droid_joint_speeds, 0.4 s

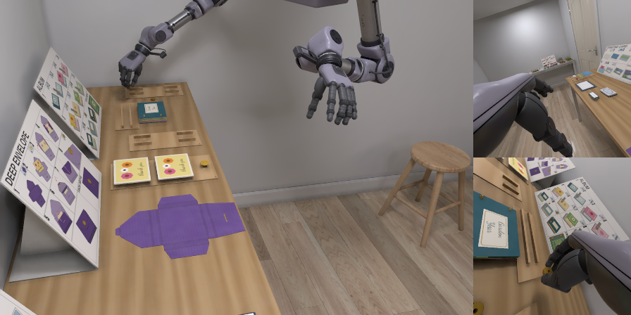R joints -24 53 89 67 -21 -39, 377 -569 86, 19 -20 -96, 91 39 10, 12, tips 17 29 125, 21 58 126, 5 54 125, -12 43 55, -28 40 51. L joints -27 6 138 -43 -74 78, 329 401 300, 45 18 -87, -30 -89 -34, 96, tips 15 12 123, 26 -105 124, 5 -106 125, -16 -106 122, -40 -102 103. Torso joints 683. Base. Camera 1122 1032 752, -55 -66 -50, -78 63 3

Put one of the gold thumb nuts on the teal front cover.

[-0.12, 0.04, 0.42, 0.06, -0.25, -0.92, 1.00, 0.000, 0.000, 0.000, 0.000, 0.000, 0.000, 0.000, 0.003, 0.003, 0.000, 0.000, 0.000, 0.000, 0.000, 0.000, 0.00, 0.00, 0.00, 0.00, 0.00, 0.00, 0.00, 0.000, 0.000, 0.000, 0.000, 0.000, 0.000, 0.000, 0.000, 0.000, 0.000, 0.000, 0.000, 0.000, 0.000, 0.000, 0.000, 0.000, 0.000, 0.000]
